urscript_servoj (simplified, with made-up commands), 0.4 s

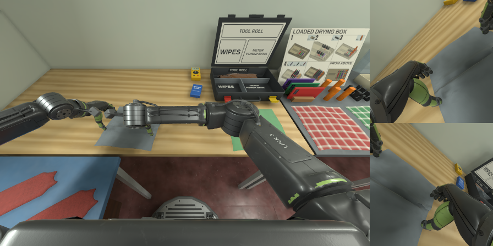R joints 74 -8 -88 86 35 -99 96, 451 144 30, 3 -1 -100, 99 -11 3, 72, tips 15 3 124, 21 90 125, 4 90 125, -13 91 121, -27 89 109. L joints 75 78 -87 111 63 -46 32, 479 355 31, 2 -1 -100, -99 17 -2, 72, tips 15 -3 125, 21 -90 126, 4 -90 126, -12 -90 122, -27 -90 109. Torso joints 342. Base. Head 0 52. Camera 97 3 503, 61 0 -79, 0 -100 0
right: servoj([1.2900, -0.1427, -1.5388, 1.5071, 0.6181, -1.7248, 1.6791])
right: rq_move(64)
right: set_thumb([0.015, 0.003, 0.124])
right: set_index([0.021, 0.090, 0.125])
right: set_middle([0.004, 0.090, 0.125])
right: set_ring([-0.013, 0.091, 0.121])
right: set_little([-0.027, 0.089, 0.109])
left: servoj([1.3101, 1.3679, -1.5221, 1.9295, 1.1079, -0.7987, 0.5653])
left: rq_move(63)
left: set_thumb([0.015, -0.003, 0.125])
left: set_index([0.021, -0.090, 0.126])
left: set_middle([0.004, -0.090, 0.126])
left: set_ring([-0.012, -0.090, 0.122])
left: set_little([-0.027, -0.090, 0.109])
set_torso([0.342])
set_base([0.000, 0.000, 0.0000])
set_head([0.0019, 0.9093])

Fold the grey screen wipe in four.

right: servoj([1.2684, -0.1424, -1.5557, 1.4935, 0.5986, -1.7041, 1.6830])
right: set_little([-0.028, 0.092, 0.108])
left: servoj([1.2826, 1.3599, -1.5320, 1.9188, 1.0773, -0.7685, 0.5825])
left: rq_move(64)
left: set_index([0.021, -0.091, 0.125])
left: set_little([-0.027, -0.093, 0.108])
set_base([0.000, 0.000, 0.0001])
